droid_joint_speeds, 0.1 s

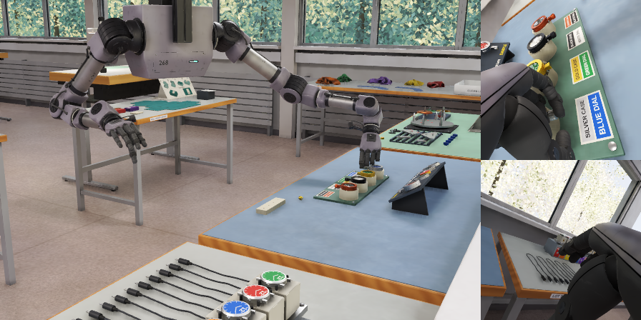R joints -42 22 135 -25 -22 55, 358 -303 189, 60 13 -79, 79 -16 59, 96, tips 15 -12 123, 26 105 124, 5 106 125, -16 106 122, -40 102 103. L joints 26 45 50 77 -78 -81, 464 572 32, -1 -1 -100, -66 75 -1, 7, tips 16 -30 109, 22 -60 108, 5 -44 74, -11 -40 66, -27 -38 59. Torso joints 547. Base. Camera 1823 -942 563, -80 55 -24, 57 82 1

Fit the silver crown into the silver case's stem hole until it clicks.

[-0.07, 0.14, -0.05, -0.26, 0.06, 0.36, 0.00, 0.000, 0.000, 0.000, 0.000, 0.000, 0.000, 0.000, 0.000, 0.000, 0.000, 0.000, 0.000, 0.000, 0.000, 0.000, -0.46, 0.12, 0.55, 0.25, 0.10, 0.27, 0.90, 0.000, 0.000, 0.000, 0.000, 0.000, 0.000, 0.000, 0.000, 0.000, 0.000, 0.000, 0.000, 0.000, 0.000, 0.000, 0.000, 0.003, 0.002, -0.01]
